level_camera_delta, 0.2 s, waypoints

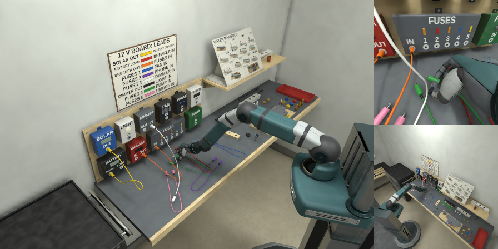R -64 1087 1215, -61 78 -18, -21 5 98, 2, tips 17 34 106, 18 58 108, 7 45 63. Base. Camera 1951, 0 57 82, 100 0 0

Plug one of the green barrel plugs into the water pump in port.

R504485498500501502498t501505498i501494497m500500500 B500500500
